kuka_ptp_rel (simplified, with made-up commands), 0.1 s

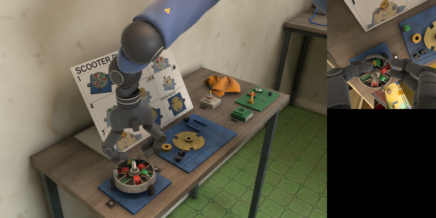R joints 130 -1 -123 102 -55 34 -47, 676 144 75, 0 -8 -100, -54 -84 7, 40, tips 0 -32 158, 15 30 160, -15 31 160. Torso joints 539. Base. Camera 194 655 642, 52 -68 -51, -79 -61 1

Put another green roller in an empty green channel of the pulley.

PTP_REL {A1 -0.34, A2 0.25, A3 0.11, A4 0.08, A5 0.12, A6 -0.14, A7 0.44}
GRIP(40.0)
